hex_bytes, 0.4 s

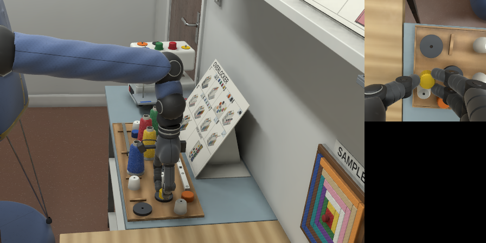R 13 820 1210, 0 100 0, -19 0 98, 18, tips 0 -20 176, 15 19 177, -15 22 178. Base. Camera 905, 3 45 89, 100 -8 0

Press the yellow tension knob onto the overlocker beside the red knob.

7C2B3F4A5800800800F998008047FE8007F08028007F27F1800800800
